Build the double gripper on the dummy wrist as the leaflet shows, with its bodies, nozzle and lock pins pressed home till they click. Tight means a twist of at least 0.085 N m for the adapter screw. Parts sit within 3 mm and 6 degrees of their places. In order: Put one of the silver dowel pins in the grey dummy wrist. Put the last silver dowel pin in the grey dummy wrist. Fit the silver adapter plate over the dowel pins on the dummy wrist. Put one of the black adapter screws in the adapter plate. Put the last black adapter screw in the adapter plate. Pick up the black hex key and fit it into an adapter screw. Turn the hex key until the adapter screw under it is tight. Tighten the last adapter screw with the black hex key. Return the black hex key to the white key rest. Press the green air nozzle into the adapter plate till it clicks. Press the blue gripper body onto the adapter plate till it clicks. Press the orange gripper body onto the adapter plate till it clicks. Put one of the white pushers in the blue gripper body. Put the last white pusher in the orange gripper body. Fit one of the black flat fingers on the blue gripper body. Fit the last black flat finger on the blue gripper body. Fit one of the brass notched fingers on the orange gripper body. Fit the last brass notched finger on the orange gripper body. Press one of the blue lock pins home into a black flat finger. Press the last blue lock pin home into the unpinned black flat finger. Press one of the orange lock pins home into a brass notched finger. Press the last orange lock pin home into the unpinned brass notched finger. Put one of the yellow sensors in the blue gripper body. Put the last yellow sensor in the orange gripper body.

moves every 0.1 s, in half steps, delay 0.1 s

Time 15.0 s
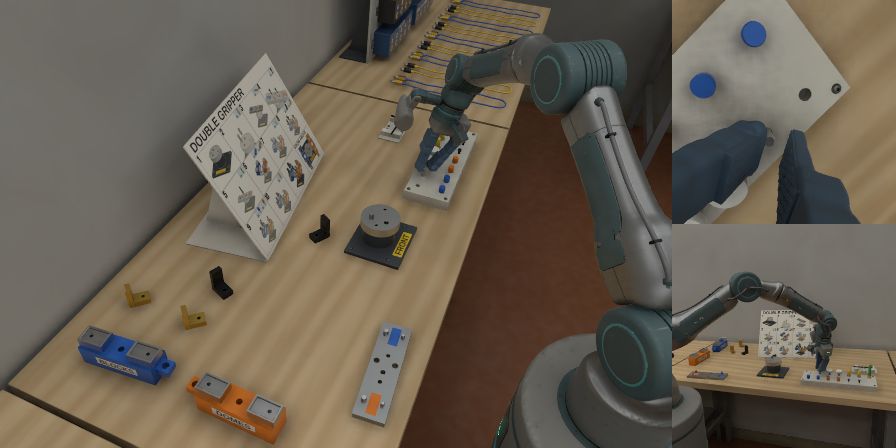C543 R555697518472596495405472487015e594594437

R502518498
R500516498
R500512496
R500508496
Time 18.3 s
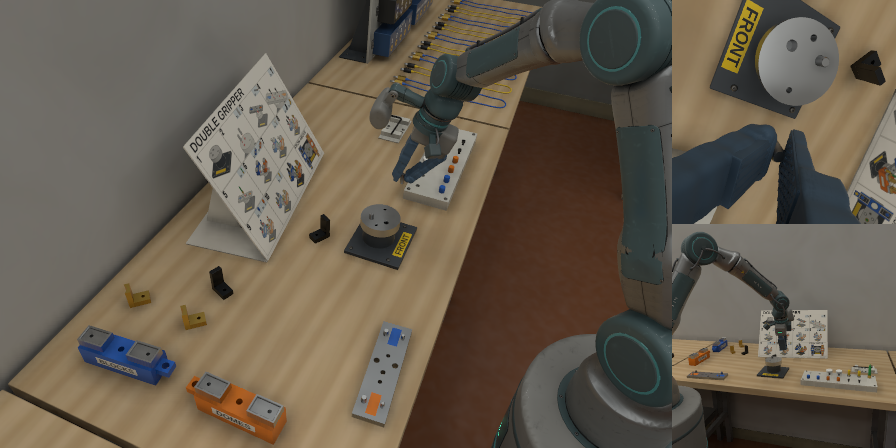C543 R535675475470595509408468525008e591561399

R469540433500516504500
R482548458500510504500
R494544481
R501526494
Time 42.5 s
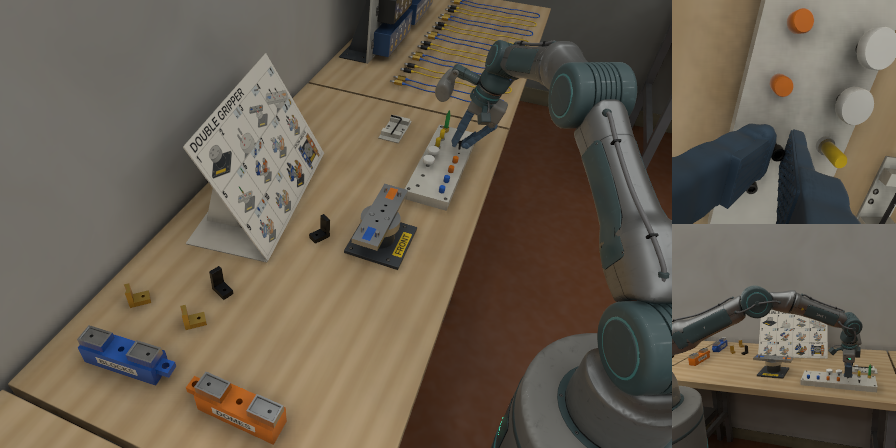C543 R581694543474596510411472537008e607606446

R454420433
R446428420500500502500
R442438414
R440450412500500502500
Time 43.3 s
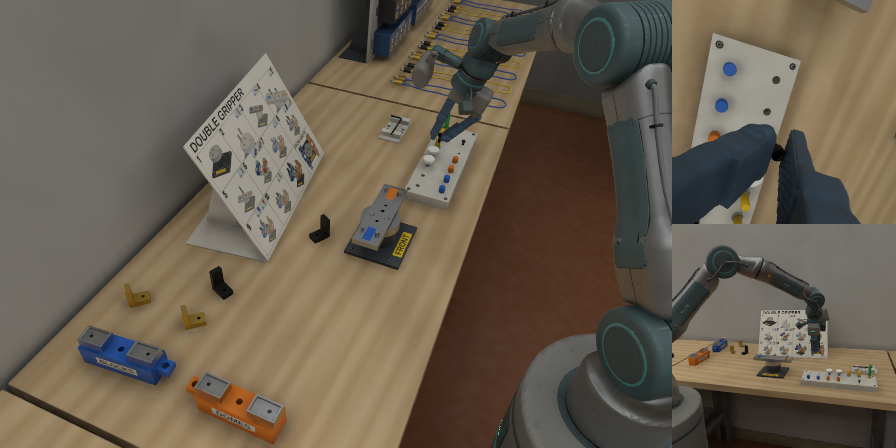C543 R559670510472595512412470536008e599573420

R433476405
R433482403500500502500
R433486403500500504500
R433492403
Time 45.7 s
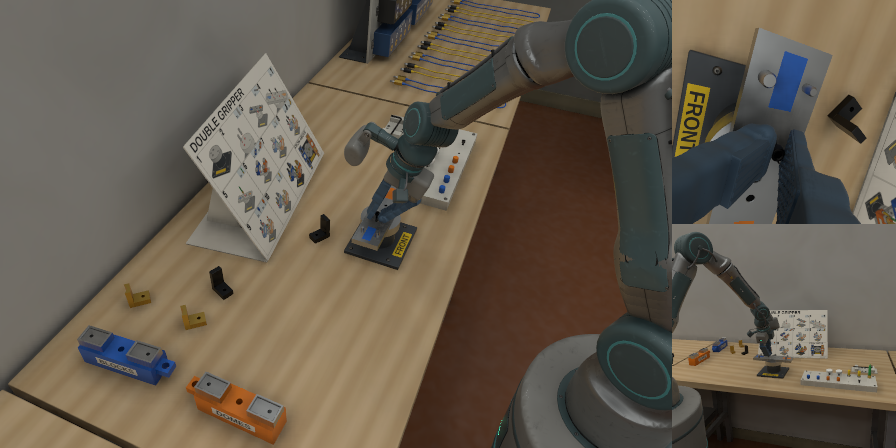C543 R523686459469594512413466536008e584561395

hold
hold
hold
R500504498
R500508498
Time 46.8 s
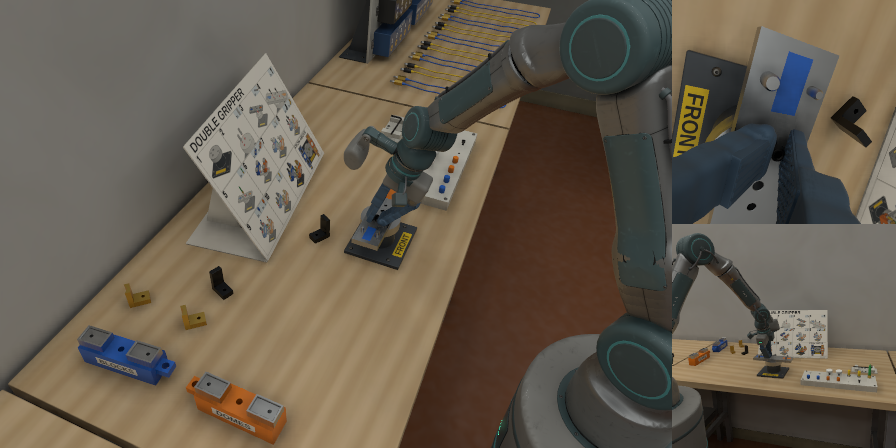C543 R523688460469594512413466536008e583561396

hold
R500498498
hold
R498498500
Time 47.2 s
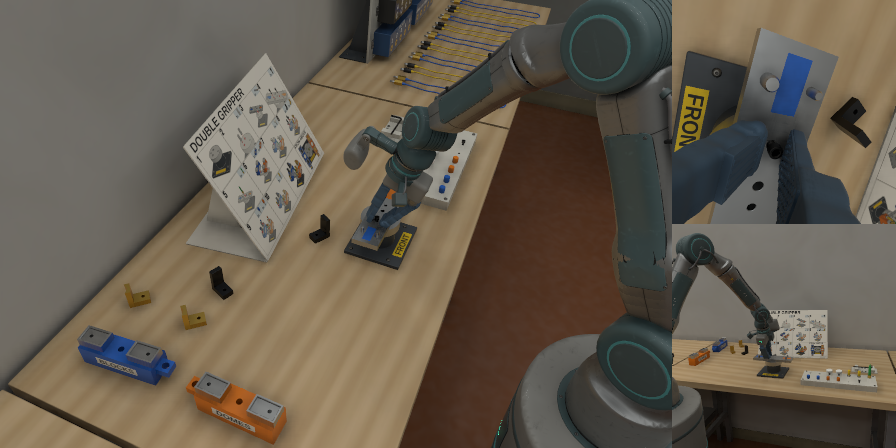C543 R523688459469594512413466536014e583561396

hold
hold
hold
R500484498
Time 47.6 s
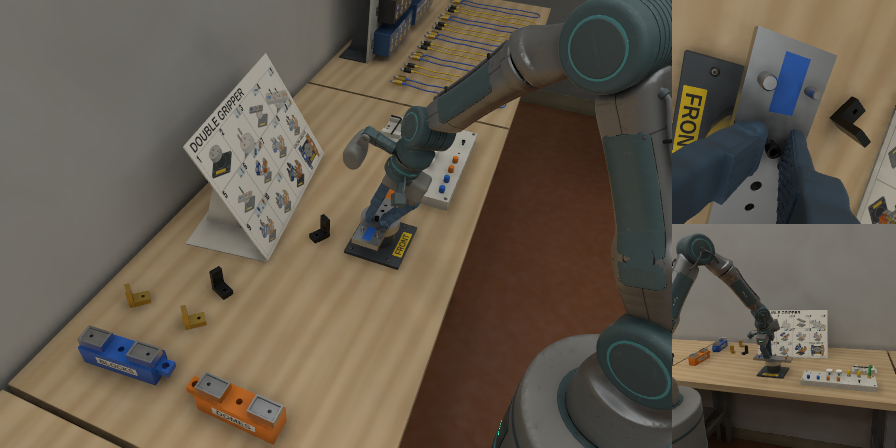C543 R522688460469594512413466536014e583562396

R500470498
R500450498
R500440498
R500438498
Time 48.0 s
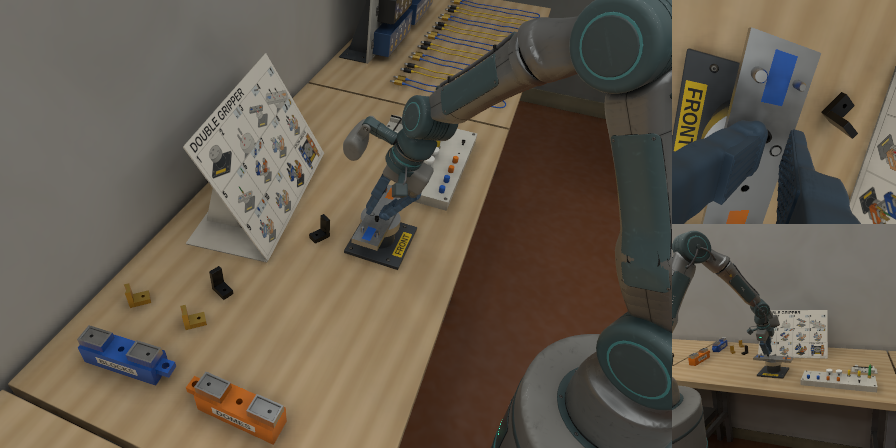C543 R522681460469594512413466536014e585560393

R502448496
R500466498
hold
hold
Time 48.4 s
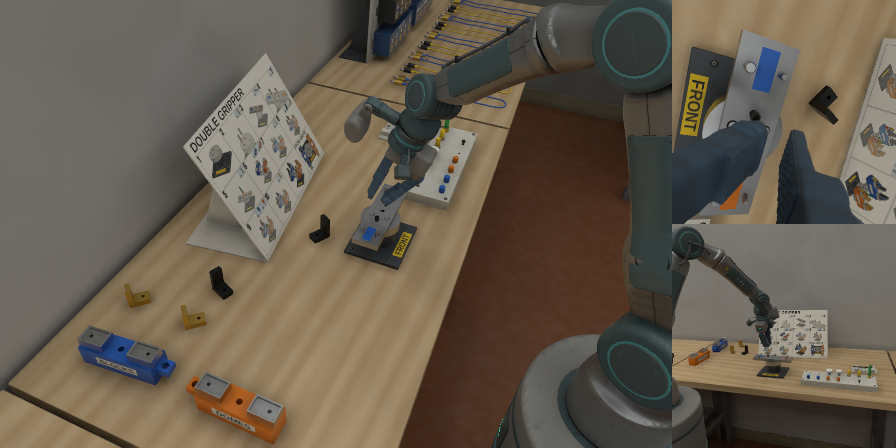C543 R522672460469594512413466536014e588557389

hold
B501500500
B508497500
B521492500
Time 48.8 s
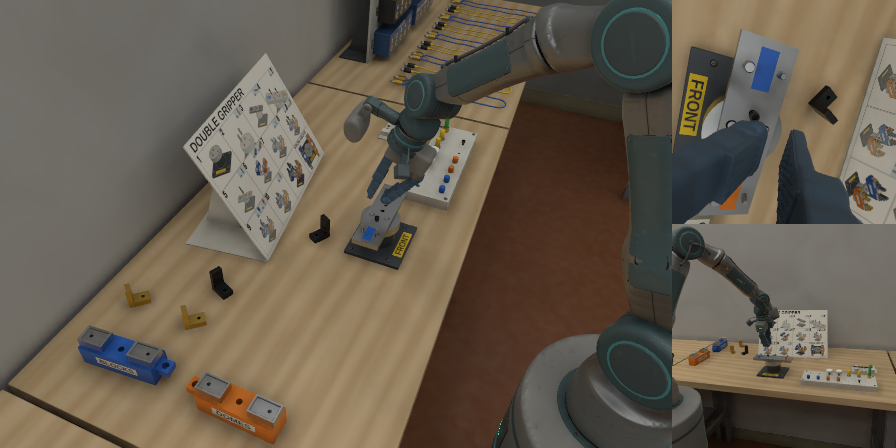C543 R522672460469594512413466536014e588557389

B536487500
B547483500
B553481500
B553480500
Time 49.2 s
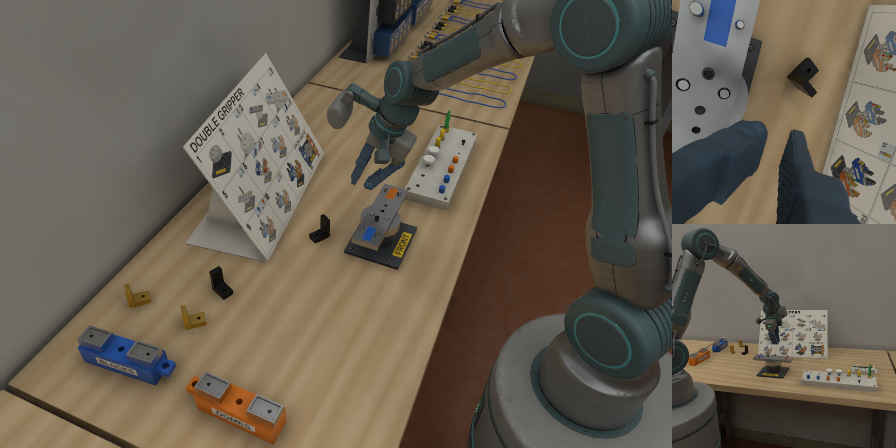C543 R512673474469594512413466536014e580557401

B548482500
B538486500
B524491500
hold
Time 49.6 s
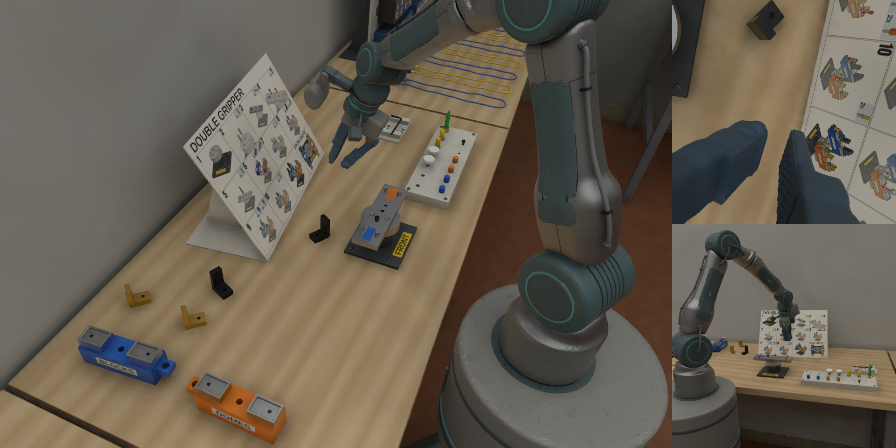C543 R502673490469594512413467536014e569557418

hold
hold
hold
hold
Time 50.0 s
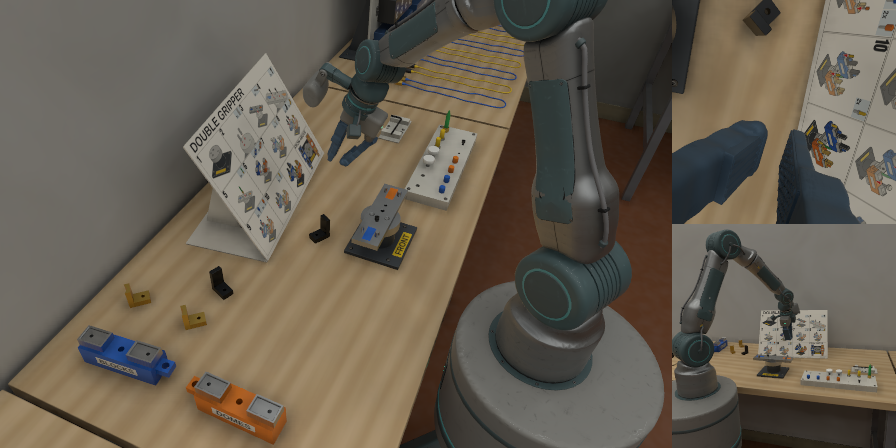C543 R501672491469594512413466536014e567557420

hold
hold
R517496510
R536498524
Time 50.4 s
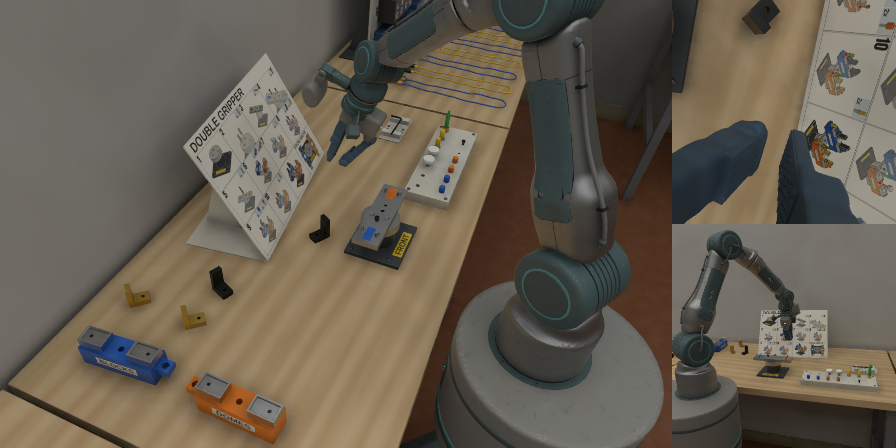C543 R501673491469594512413467536014e567557420

R558500540
R571502551498500498500
R581504558
R584506563
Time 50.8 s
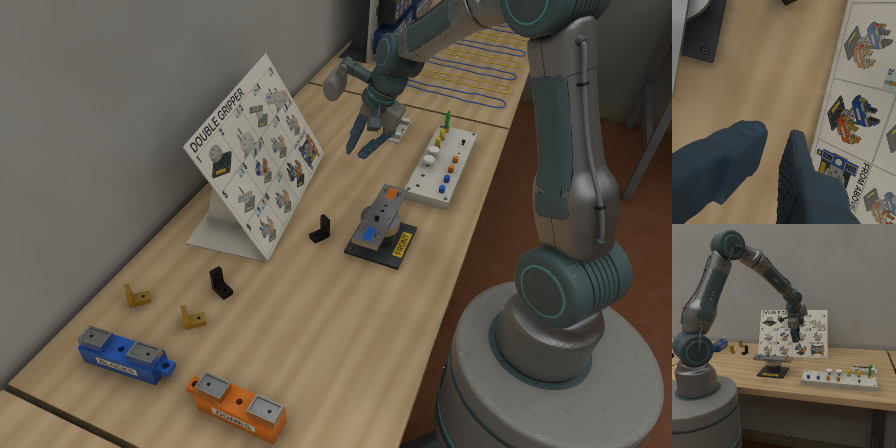C543 R514673501469594512413467536014e571557424

R586506561500500498500
R586506563
R586508561500502496500
R584508561
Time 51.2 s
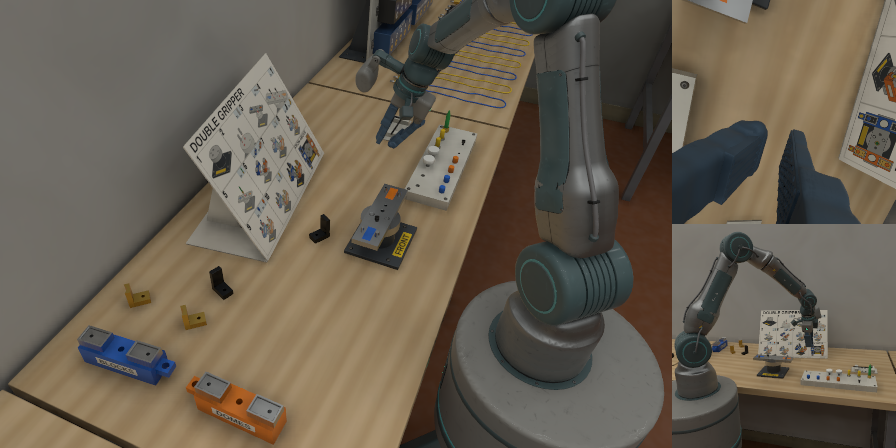C543 R532675514470595511412468536014e576560431

R584508561500500496500
R586508561
R586510563
R584510563500502498500
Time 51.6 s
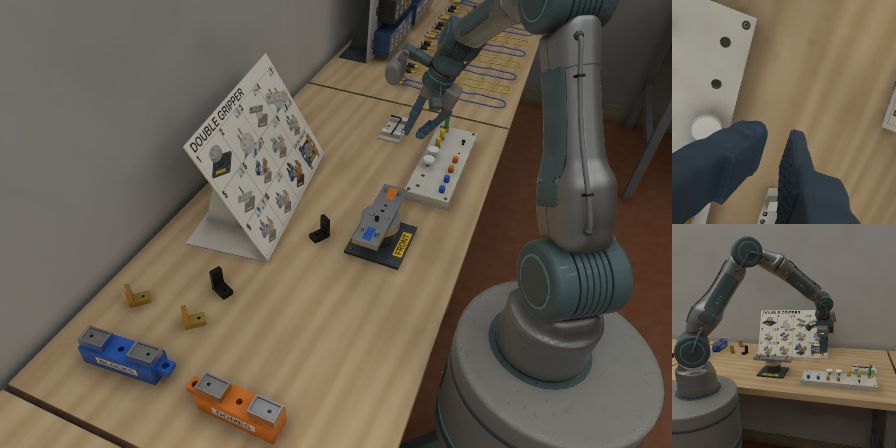C543 R552678530471595511412469536014e584566443

R584510561
R584510561500500496500
R586512561
R584516561
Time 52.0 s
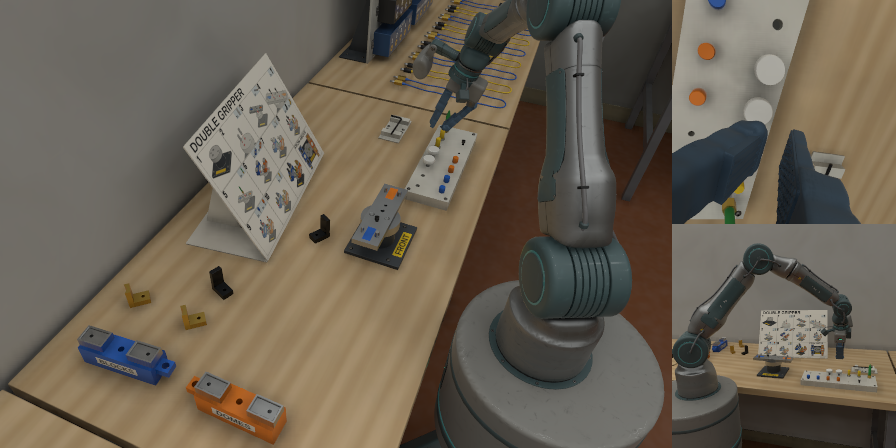C543 R567680542472596510411471536014e589571450

R583518558500502498500
R575520554
R558520542
R541520528
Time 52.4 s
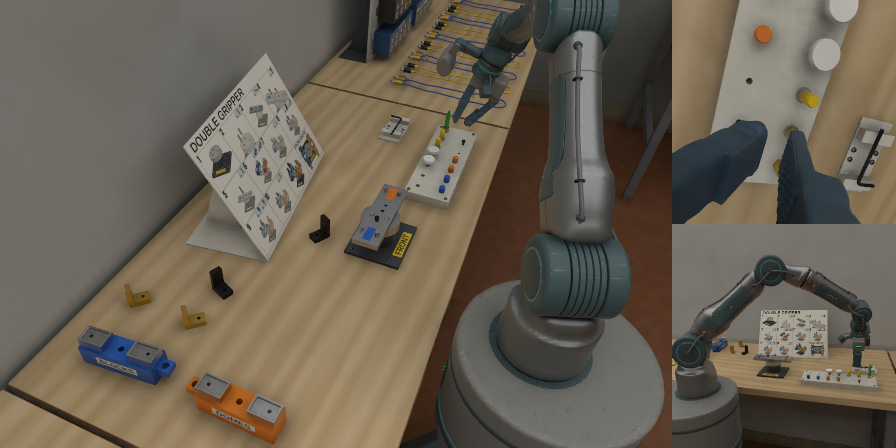C543 R583684554473596510412472537014e596581460

R521512512
R508504503500500498500
R500496498
hold
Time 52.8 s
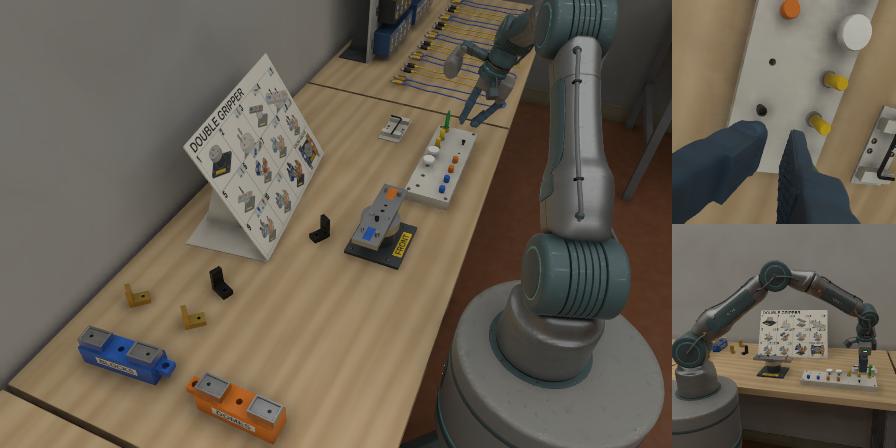C543 R587687557474596509411472537014e599585464

R500498496
R499504488502500500500
R498508480
R498514484
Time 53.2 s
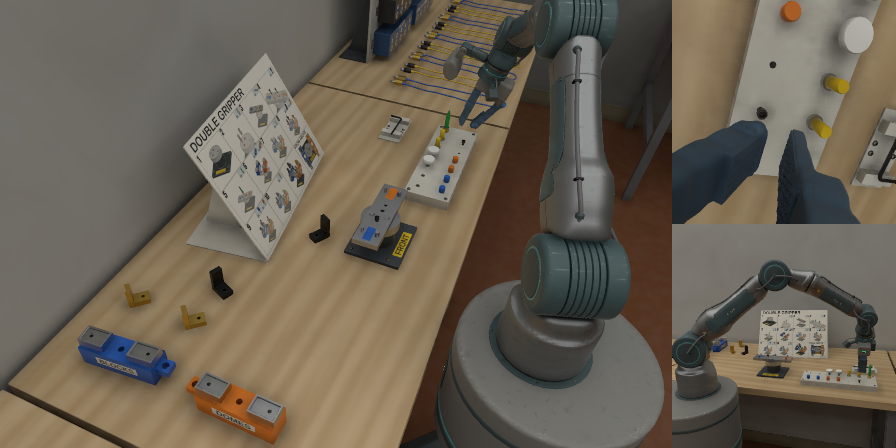C543 R587688556474596510411472537014e599585464

R499518492
R500528498
R500532498
R500536496
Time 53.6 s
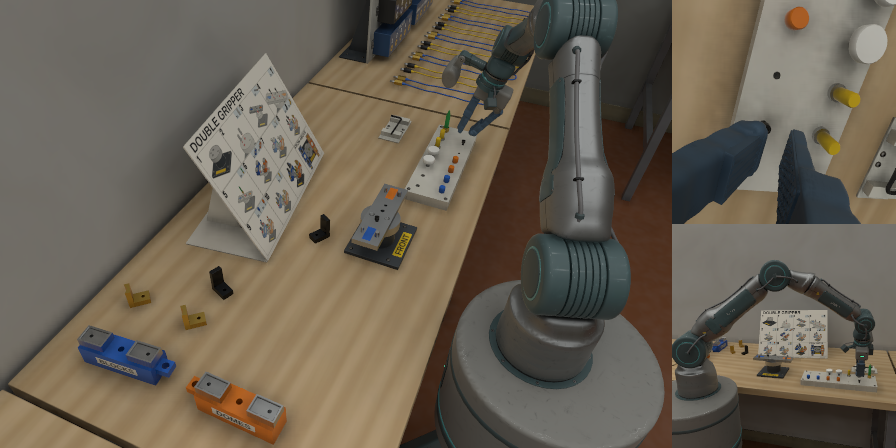C543 R587693555474596510411472536014e599585464

R500534496
R500526498
R500520498
R500512496
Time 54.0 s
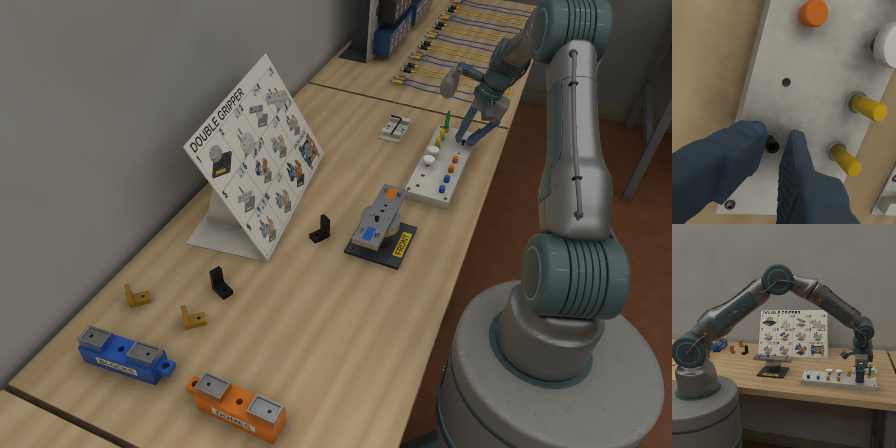C543 R587701555474596510411472537014e599589467

R502506496
R502502496
hold
R500500498
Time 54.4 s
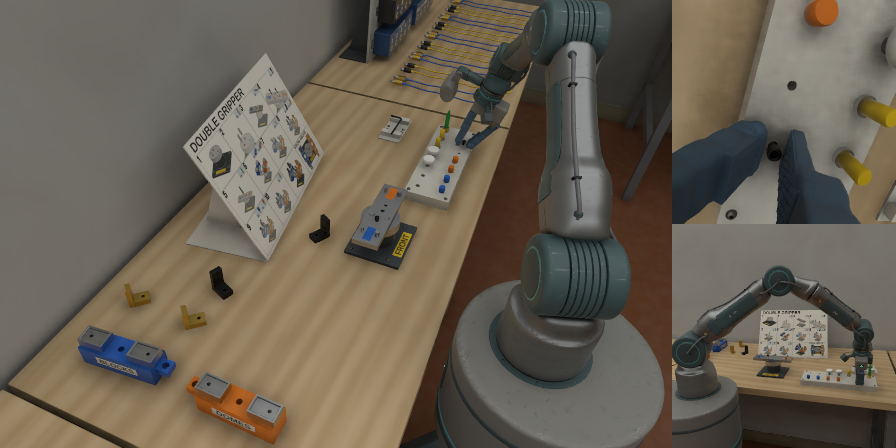C543 R587702555474596510411472537014e599590467

hold
hold
R500498498500500500486
hold
hold
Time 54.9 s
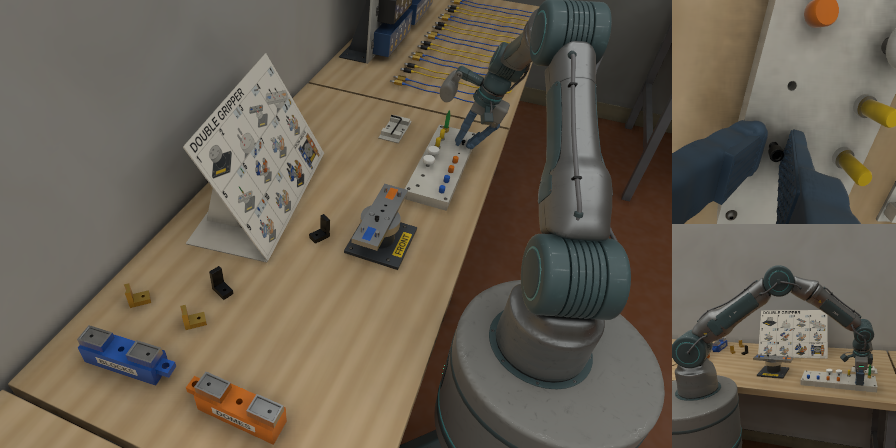C543 R587702555474596510411472537013e599590467

hold
hold
hold
R500482496
R498462496
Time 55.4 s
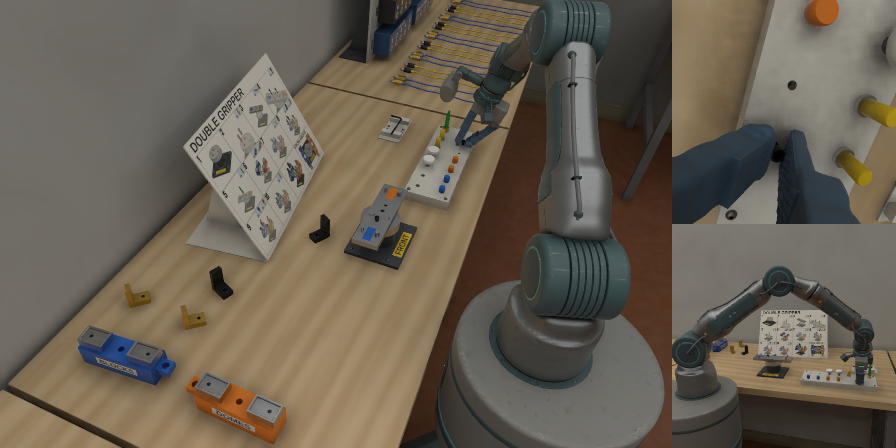C543 R587702555474596510411472537008e599590467

R493436487
R484424474
R470418455
R456422437
